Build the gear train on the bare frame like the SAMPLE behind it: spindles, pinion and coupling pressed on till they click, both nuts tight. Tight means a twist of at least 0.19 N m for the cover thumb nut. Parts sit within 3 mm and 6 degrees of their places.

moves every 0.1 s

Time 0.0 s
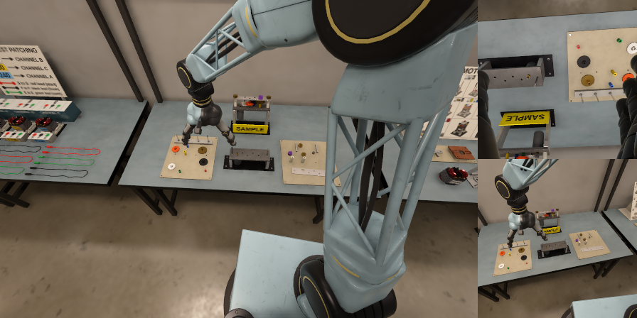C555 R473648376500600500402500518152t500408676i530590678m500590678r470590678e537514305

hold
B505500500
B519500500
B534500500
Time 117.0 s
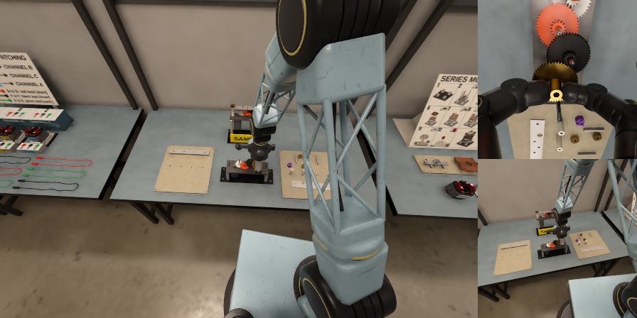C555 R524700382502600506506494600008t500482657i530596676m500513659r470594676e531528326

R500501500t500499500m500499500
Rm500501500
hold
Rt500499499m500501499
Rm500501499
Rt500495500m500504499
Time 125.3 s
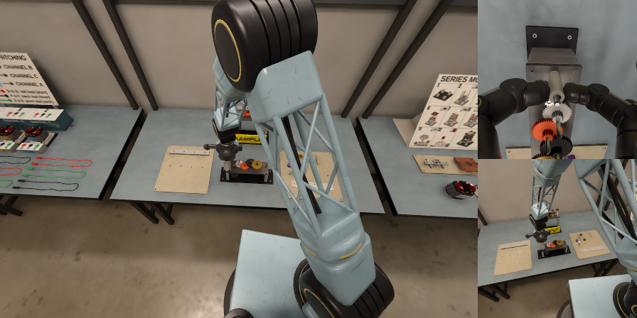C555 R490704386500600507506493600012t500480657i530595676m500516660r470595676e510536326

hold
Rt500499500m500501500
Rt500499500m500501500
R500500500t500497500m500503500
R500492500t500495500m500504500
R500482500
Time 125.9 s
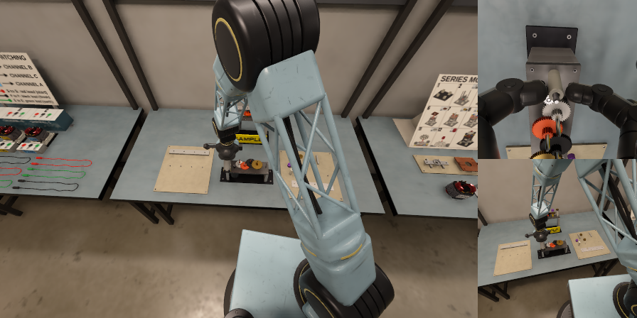C555 R490702385500600507506493600020t500476657i530595676m500520660r470595676e510535325

R508474499t500498500i500512494m500503500r500512493
R518473500i500520489r500518490
R533478501t500501501i500520488r500520488
R545485501i500516489r500519487
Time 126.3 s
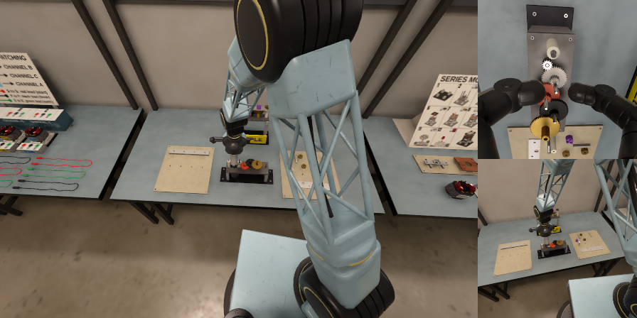C555 R500692386500600507506493600023t500475657i530614666m500522660r470613666e518528320

R552492500499500500500i500511491r500513490
R554497500i500508493r500509493
R554501500i500505495
R553503500r500502498
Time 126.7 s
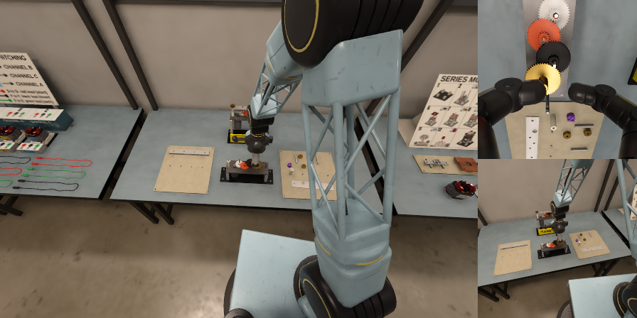C555 R523691386500600507506493600023t500476658i530623658m500522660r470624657e532524321

R553505500i500502499
R553507500
R553510500r500504497
R552513500r500503497
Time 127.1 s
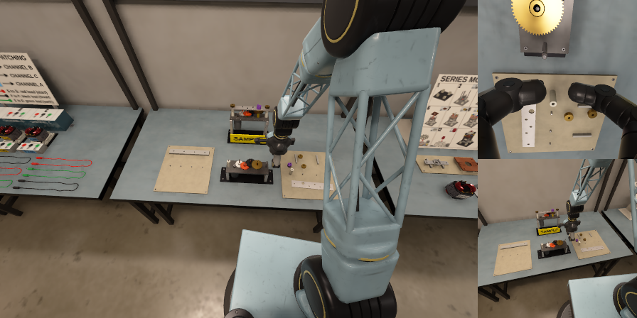C555 R546695386500600507506493600023t500476658i530625657m500522660r470623659e546524325

R550516500r500504496
R549520501500500499500r500501499
R544527500
R538534500
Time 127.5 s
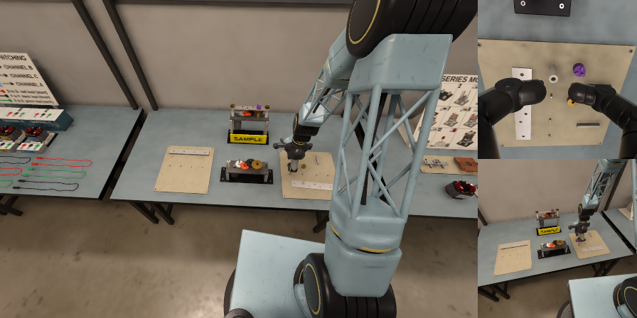C555 R566705386500600506506494600023t500476658i530625657m500522660r470625657e559530333

R525534500
R512529500
R503518500
R500507499
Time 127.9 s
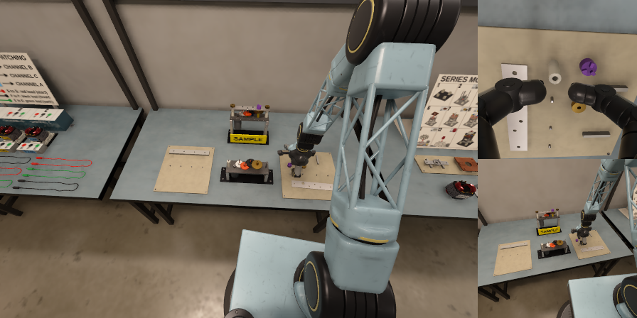C555 R571716386500600506506494600023t500476658i530625657m500522660r470624657e566538342

hold
hold
R499509501
R499518501
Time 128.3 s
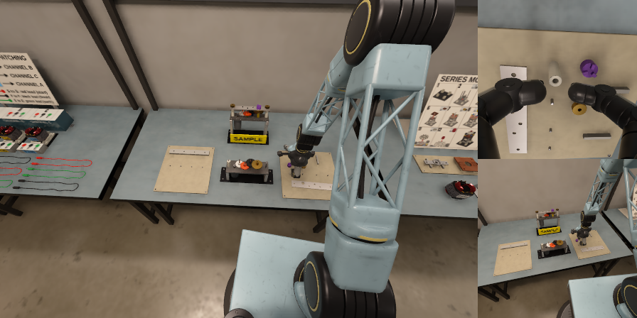C555 R571718386501600507506493600023t500476658i530625657m500522660r470624657e566539343

R499520500
R500515500t500502500m500498500
R500509499t500505500m500495500
R500505500
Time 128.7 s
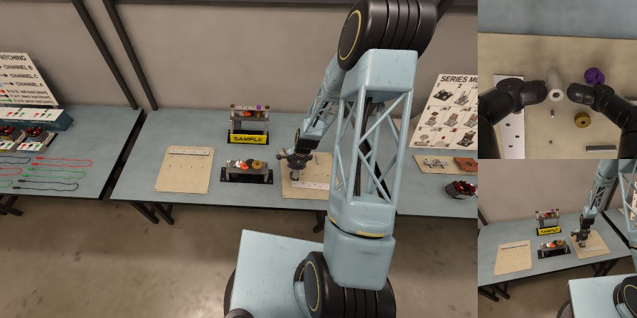C555 R571724386501600506506493600018t500478658i530625657m500519660r470624657e566545348

Rt500504500m500495500
Rt500504500m500495500
Rt500499500m500499500
Rt500500499i500498501m500497498r500497502
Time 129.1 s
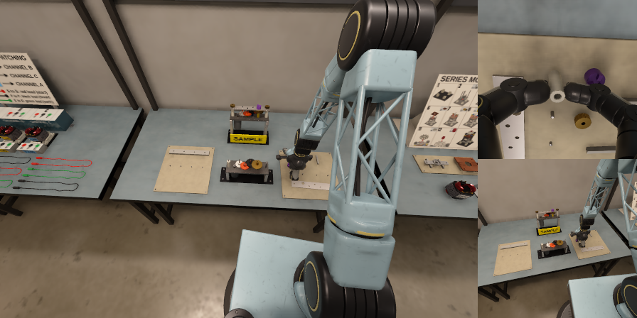C555 R571724386501600507506493600013t500480658i530625657m500517661r470624657e566545348

R500499500t500502497i500494505m500494496r500493506
R500490500t500504497i500492507m500493496r500493506
R499480499t500505498i500492506m500493497r500492506
R493471499i500492506r500492506
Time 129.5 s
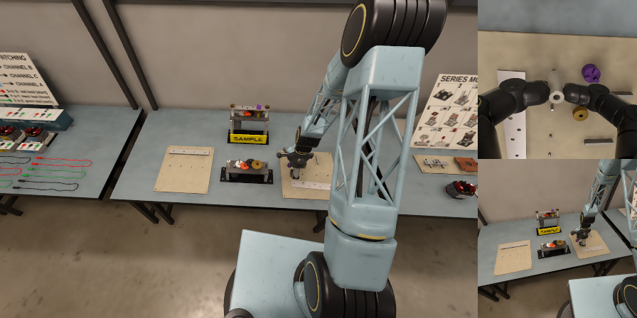C555 R571720386501600507506493600012t500480657i530618663m500515659r470617663e566542345

R486467499i500492506r500492506
R477464499i500492505r500492505
R472463497501500500500i500492505r500492505
R469463497i500493504r500492505
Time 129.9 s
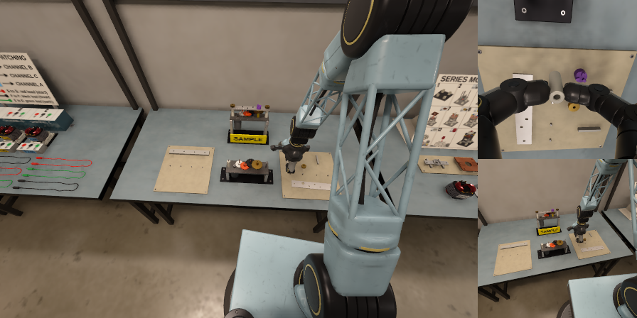C555 R560703385500600508506492599011t500481657i530606671m500515659r470606670e558530333

R467464497i500492504r500492505
R465466497i500493504r500492504
R465467497500500500500i500493503r500495503
R464469497i500494503r500497501
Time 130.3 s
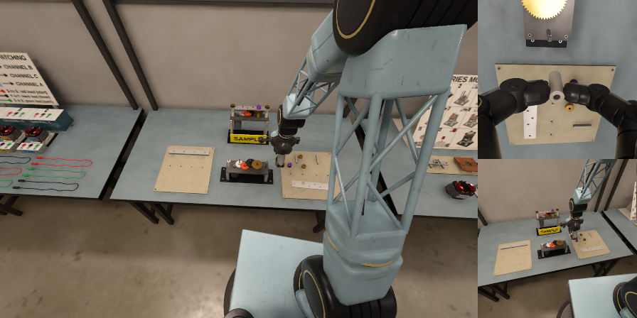C555 R545688384501600509506491599011t500481657i530598675m500515659r470599675e547521320

R465475497500500500500r500497501
R474491498
R485506499
R495509500
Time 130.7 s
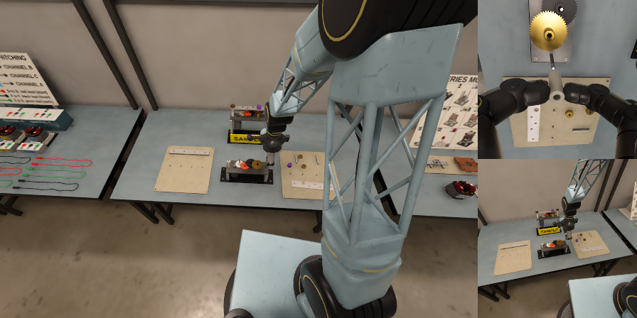C555 R536685383501600509506491599011t500481657i530595676m500515659r470596676e541519315

R499503500
hold
hold
R500506501499500501500
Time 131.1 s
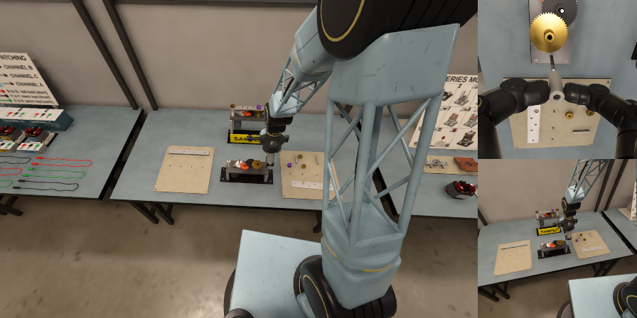C555 R535686383500600509506491599011t500481657i530595676m500515659r470595676e541519315

R500512500498500501500
R501513500498500500500
R500511500
R500512500
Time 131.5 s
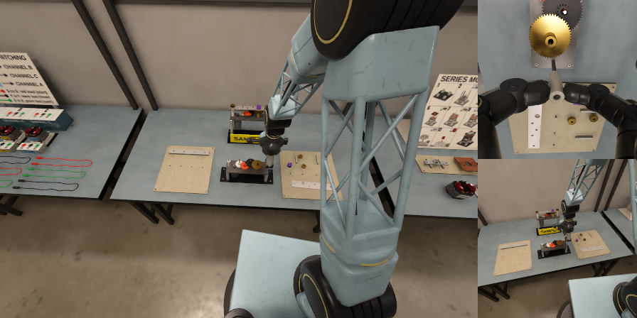C555 R535691383500600506506494600011t500481657i530595676m500515659r470595676e541522320

R500517500
R500522501
R500525500
R500522500
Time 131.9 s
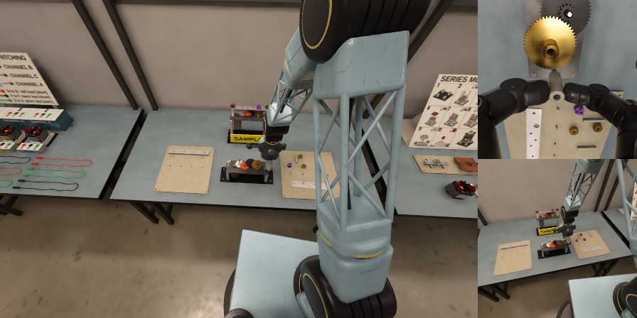C555 R535701383500600506506494600011t500481657i530595676m500515659r470595676e540527327

R500516500
R500508500
hold
hold
hold
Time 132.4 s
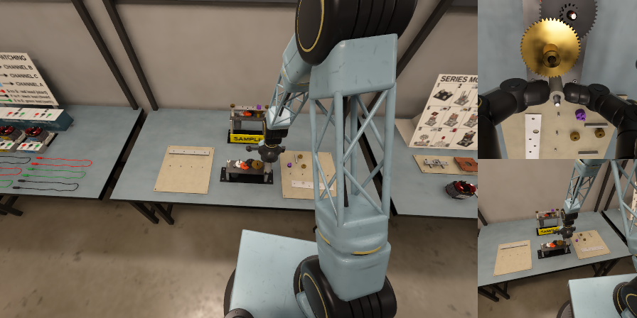C555 R535704383500600506506494600011t500481657i530595676m500515659r470595676e539530331

Rt500503498m500495498r500499500
R500501500t500501499m500498499
Rt500499500m500501500r500501500
Rr500501500
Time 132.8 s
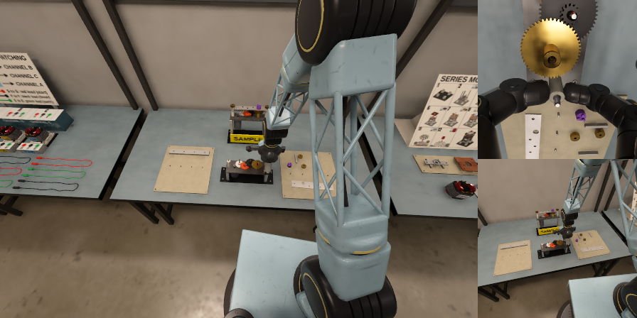C555 R535704383500600506506494600013t500480657i530595676m500516659r470595676e539530331

Rt500499500m500501500
Rt500499500m500501500
Rt500496500m500503500
R506499498500503500500
R515499496500509500500t500493500i500511494m500507500r500511494
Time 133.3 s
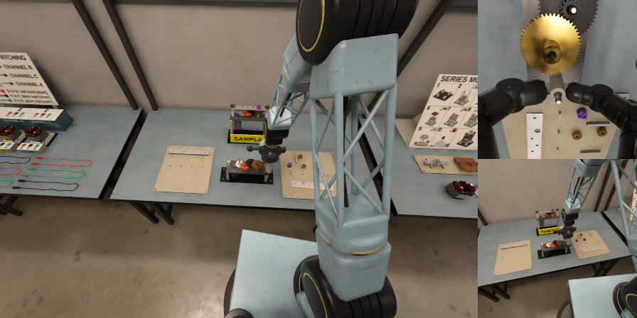C555 R537704382500600506510494599019t500477657i530595676m500519660r470596676e540530331

R521499495500517500500t500492500i500517491m500509500r500517491
R523501494499525500500t500490501i500523486m500511500r500519488
R523503494499529500500t500493501r500516489
R522503495500530500500i500511492r500512491
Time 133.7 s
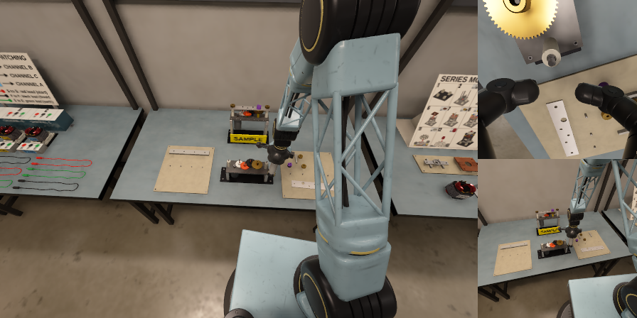C555 R547705380502600505546494589039t500468658i530618663m500530660r470617663e540530331

R521503495500531500500t500498500i500507494r500510492
R520503495500531500500i500505495
R519503495500531500500i500505496
R518503495500531500500r500503497
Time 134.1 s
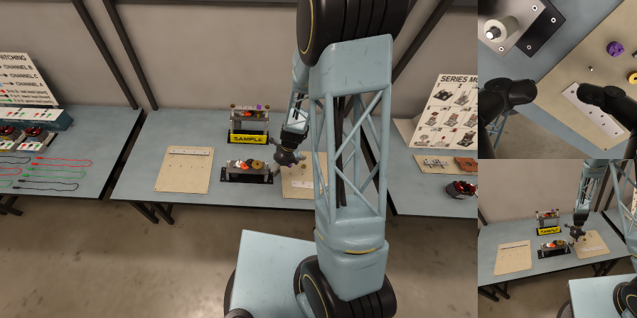C555 R555706378504600503582495557041t500466658i530621661m500531660r470622660e539531332

R518504495499531500500e489506505
R518504496499531500500i500504496
R517504496500530500500
R518503496500530500500
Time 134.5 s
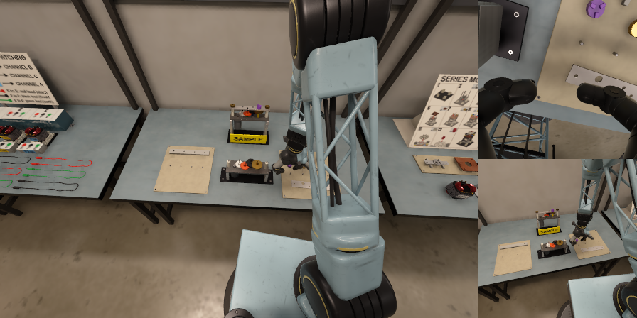C555 R563708376504600501599496513041t500466658i530622660m500531660r470622660e536533334

R518503495500531500500i500504496
R517504496500531500500
R517504496500531500500
R518504495500531500500
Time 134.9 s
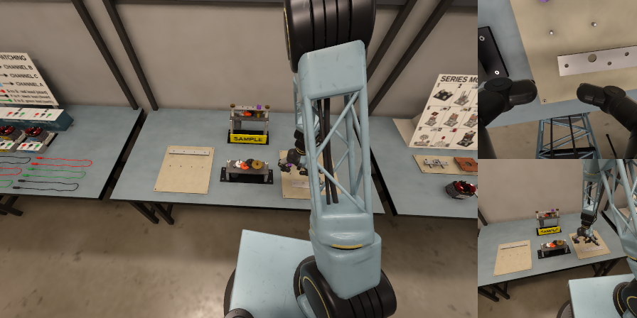C555 R570709374503600499594496466041t500466658i530622660m500531660r470622660e535536337

R518504495500530500500
R518504496501530500500
R518505496501531500500
R519506495500531500500
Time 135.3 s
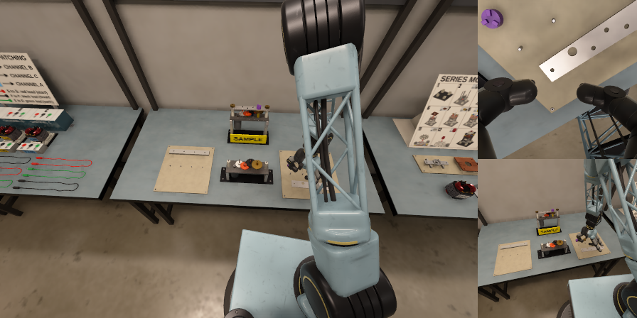C555 R577711373502600498572497431041t500466658i530622660m500531660r470622660e535539341

R519505495500531500500
R519505495501531500500
R520506495501530500500
R520507495500530500500
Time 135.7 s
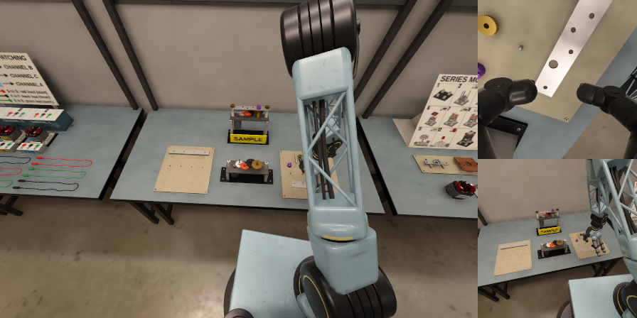C555 R586714370500600498527498404041t500466658i530622660m500531660r470622659e536543345

R521509495500530500500
R522510494501528500500
R521513494501521499500
R515517496500511499500e510516514
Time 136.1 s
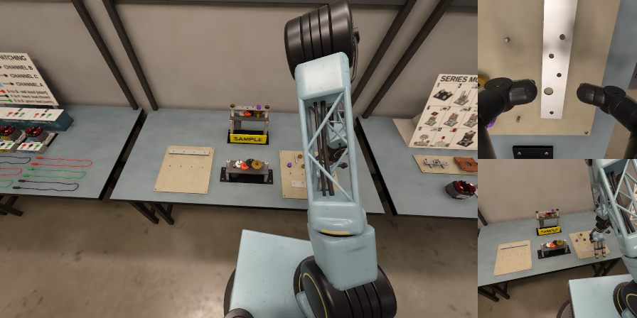C555 R595720368500600498490498401041t500466658i530622660m500531660r470622659e540549351

R508515498e508513511
R503508499500500500500e504506505
R501501499
hold
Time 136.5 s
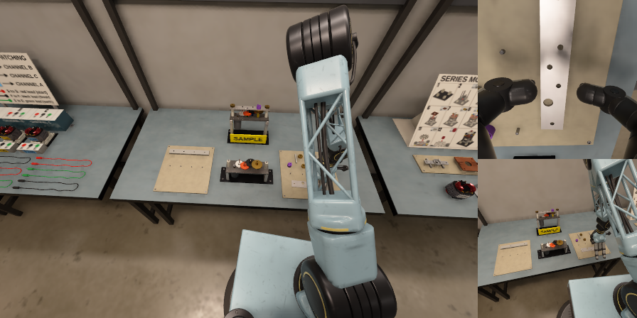C555 R597722368500600498489498401041t500466658i530622660m500531660r470622659e543552354

hold
R499510501
R498519501500500501500
R498521501
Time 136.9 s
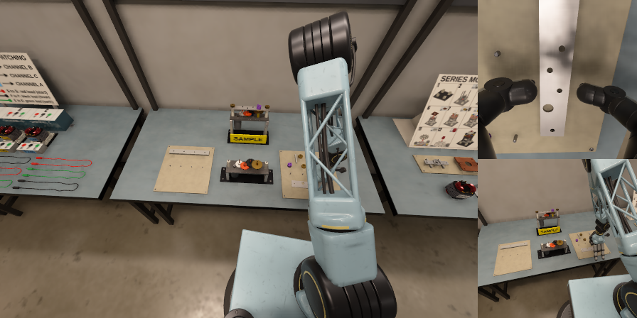C555 R596728368499600498489498401041t500466658i530622660m500531660r470622659e545555356

R499516501501499501500t500503500i500503497m500499500r500503497
R500509500t500506500m500495500
R500503500
Rr500503497
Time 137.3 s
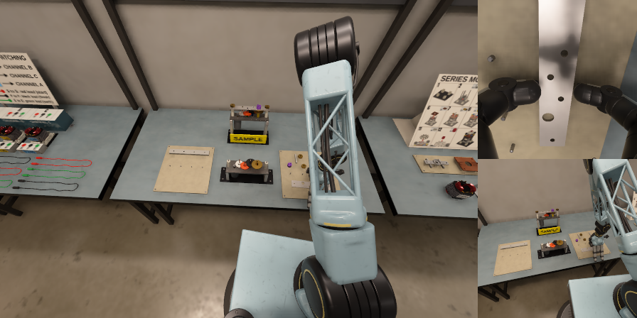C555 R596731368499600499490498401033t500471658i530621660m500527660r470621660e548558358

Rt500503500m500495500
hold
Rt500503500m500496500
R500498500t500500499i500503497m500498499
R499489500t500501498i500501499m500495497r500501499
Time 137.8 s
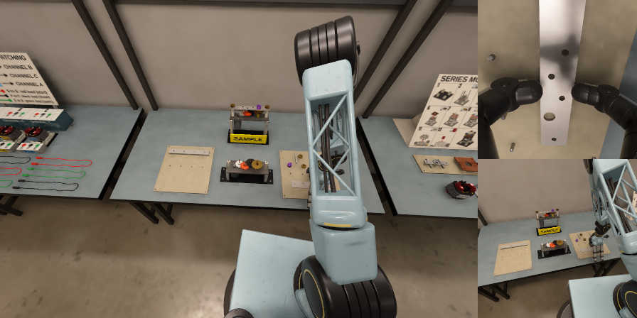C555 R596731368499600499490499401030t500472659i530621660m500525661r470621660e548558358

R495478501500497500500t500503497i500496503m500492496r500496503
R486471502500486500500i500493505m500493497r500493506
R476470504500475500500t500506498i500493506m500492497r500493506
R473473505500470499500i500496503r500495504
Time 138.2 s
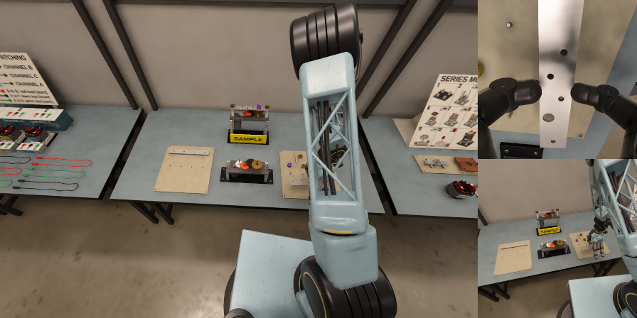C555 R592721369499600499504499400030t500471658i530612667m500524660r470614666e542548350

R472477506500469499500i500498501r500495503
R472480506499468500500e481483480
R473481505499468500500i500497502r500498501e484484481
R474482505500468500500i500495503r500495503e488484481
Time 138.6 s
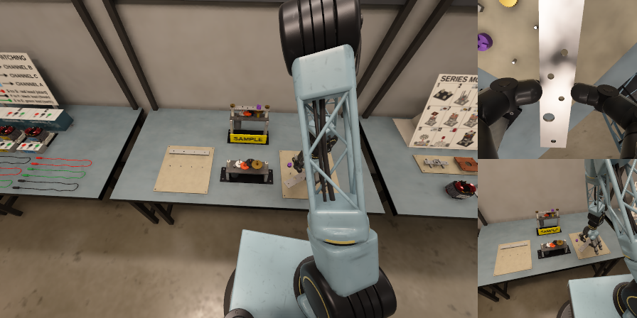C555 R578710371501600499555499417030t500472658i530608670m500525660r470608670e534539340

R474484505500468501500r500493504
R475485505500468500500
R474485505500469500500
R474485505500469500500i500497501r500496502
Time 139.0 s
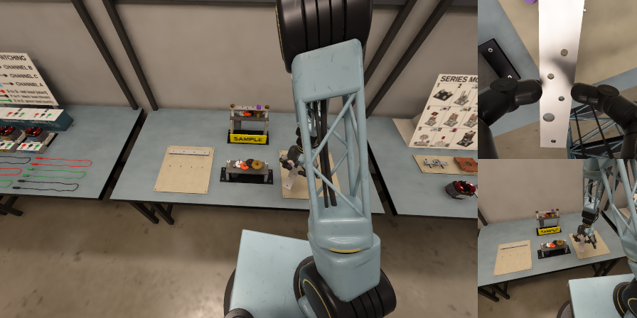C555 R567704373501600499588499453030t500472658i530604672m500525660r470602673e531533332

R475485505500468500500
R475486505499468500500
R474487505499468501500i500496502r500497501
R474487505500468501500i500495502
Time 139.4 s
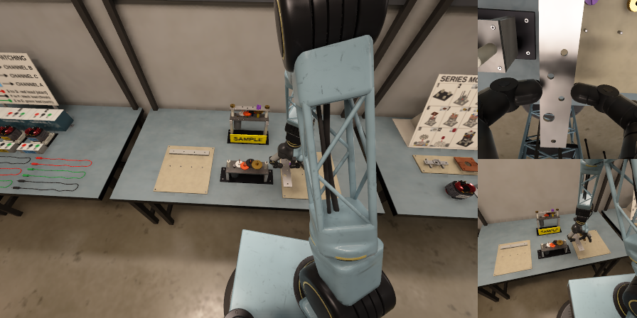C555 R556698376501600500600499501030t500472658i530601674m500525660r470599675e529528325

R475487505500469500500
R474487505500469500500i500496502r500497501
R472488505499468500500
R473488505500468500500
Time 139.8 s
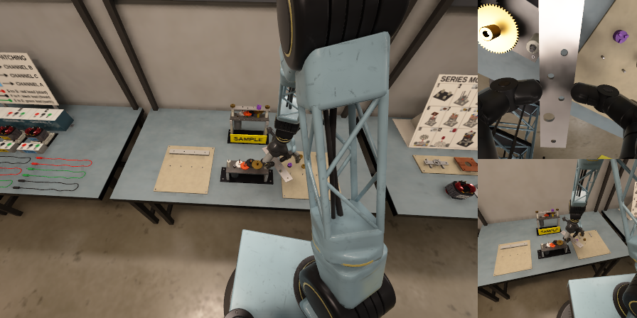C555 R544692378502600500588498548030t500472658i530596676m500525660r470595676e529524320

R472488505500469501500
R471489505499469501500
R470490506500468500500
R468491507500468500500
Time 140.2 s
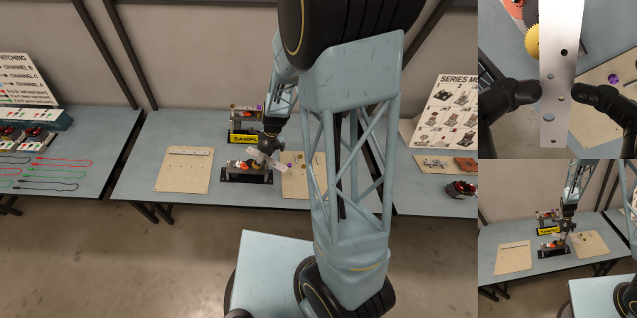C555 R533688380501600501560499580030t500472658i530595677m500525660r470595676e529522316

R466492506500469500500
R463497507500470500500
R463504507499472501500
R474513505499483501500
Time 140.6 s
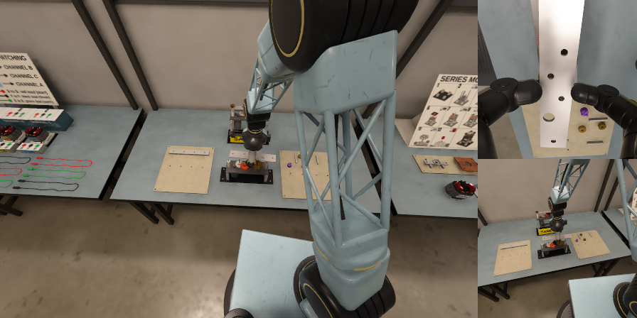C555 R516686383501600501512499599030t500472658i530595677m500525660r470595676e527523317

R488520502500494500500
R497514500
R499504500
hold
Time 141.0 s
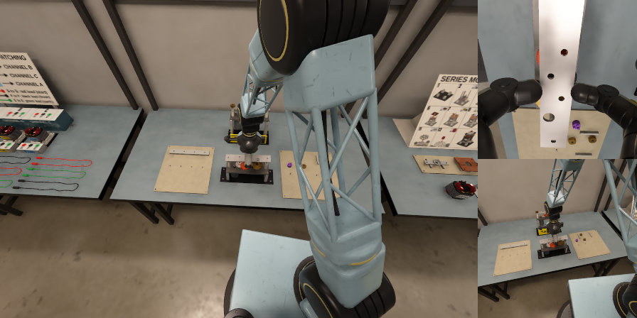C555 R513692384501600501506499600030t500472658i530595677m500525660r470594676e525526321

hold
R501505500499500503500
R502510500499500504500e509505511
R503510501499500503500e504505509
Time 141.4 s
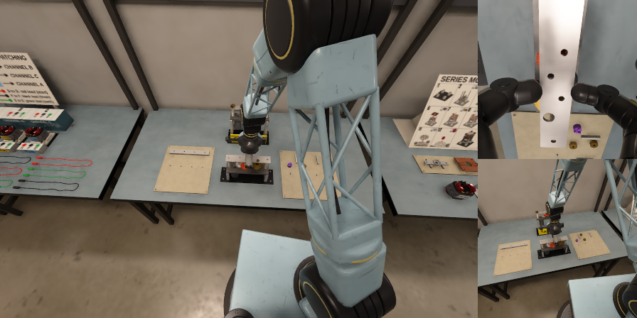C555 R513694384498600500507500600030t500472658i530595677m500525660r470595676e527527323

R500507500e501504506
R500505499e500503504
R501506499e500504505
R501507500
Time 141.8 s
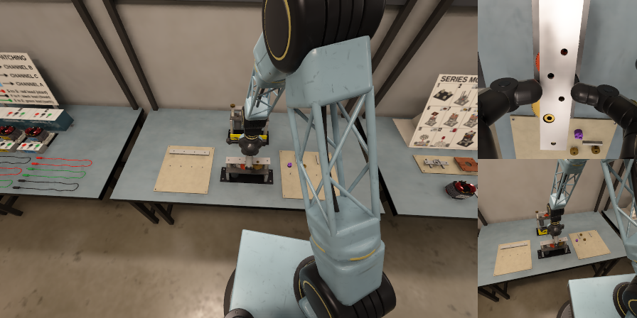C555 R513697384497600499506501600030t500472658i530595677m500525660r470594676e527529326

R500507500
R500504500
hold
hold
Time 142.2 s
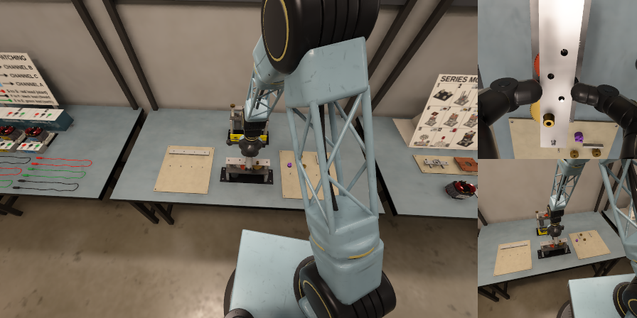C555 R513699384497600499506501600030t500472658i530595677m500525660r470594676e527530327

R500501500t500503499m500495498
Rt500501500m500499500
Rt500499500m500501500
hold
Rt500498500m500502500
Rt500498500m500502500
Rt500495500i500502499m500505500r500502499
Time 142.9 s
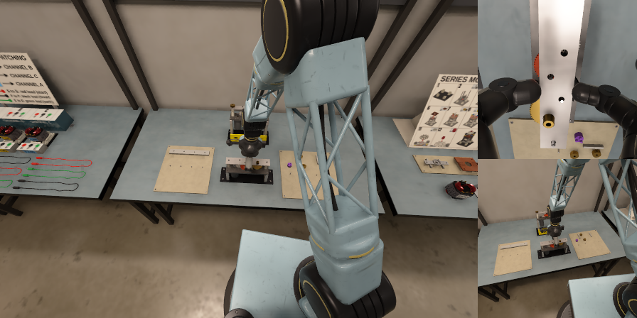C555 R513699384497600499506501600033t500470658i530595677m500526660r470594676e527530327

R502495500t500496500i500515491m500505500r500515492
R506485500500499500500i500517491r500517491
R517480501500498500500i500517490r500517490
R536484503500496499500i500516489r500516489
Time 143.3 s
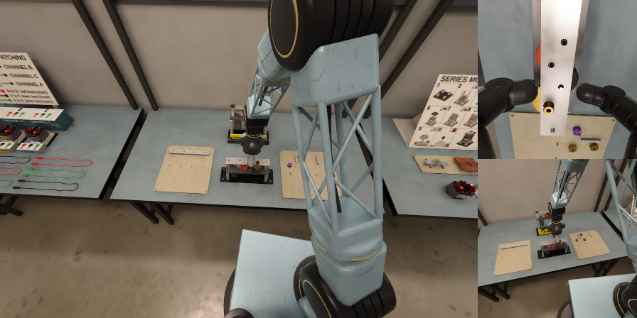C555 R516694384497600500505501600041t500467658i530611668m500531660r470610668e530527324

R549493508500494499500t500506500i500514489m500497500r500515489
R554501511500493500500t500507500m500495500
R554505513500492500500t500506500
R553508515500491499500t500504500m500495500
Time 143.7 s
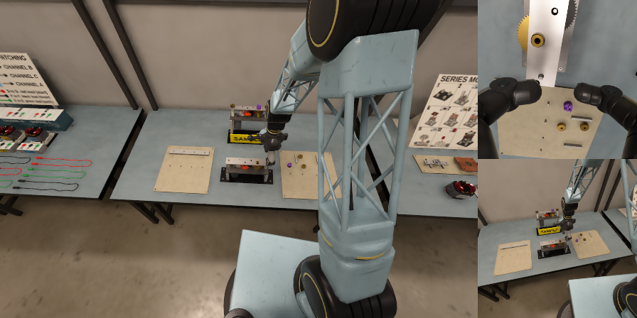C555 R538693388497600500494500600032t500472658i530624657m500527660r470624658e543526327

R551510518500491499500
R550512520500491499500t500499499i500499500m500497499r500499501
R550514521500491499500t500498500i500500499m500499500r500500499
R548516522500492499500t500498500i500500499
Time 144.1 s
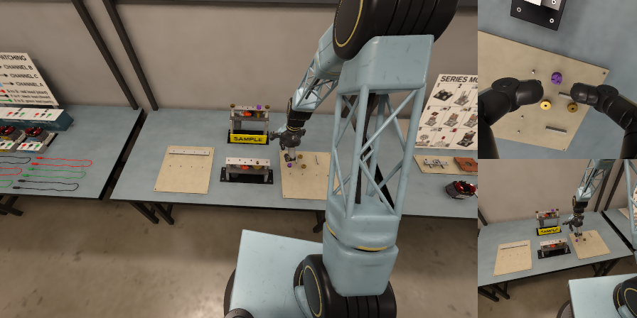C555 R561698397498600499480501598028t500473658i530623658m500524660r470624658e557532336

R546518523501492499500t500501499i500500501m500497499r500499500
R545521525501492499500t500501500i500501500m500499500r500501499
R543524525501492499500t500502500m500499500r500501500
R539529525501493499500m500501501
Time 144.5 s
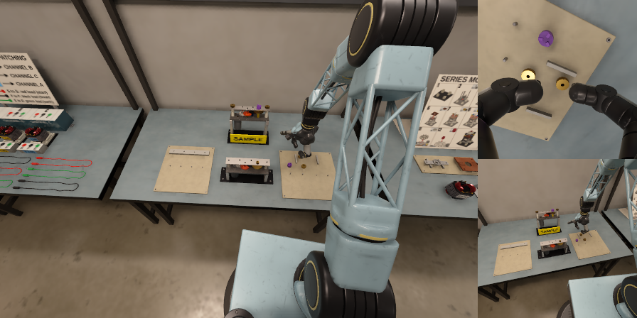C555 R580708407499600499468501595027t500473658i530625657m500523660r470625657e570542345

R529531520501495499500
R516529512t500501500
R506522505
hold
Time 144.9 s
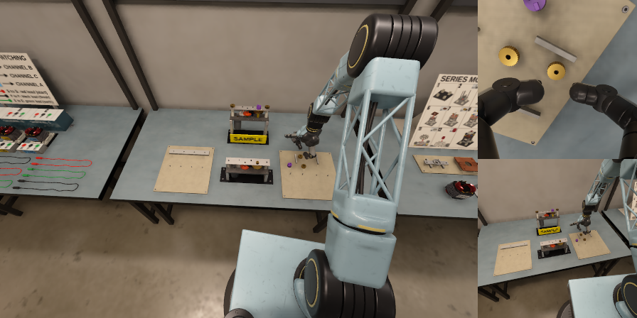C555 R589720413500600499464501593026t500474658i530625657m500523660r470625657e576553353

R500502500
hold
hold
R500509499
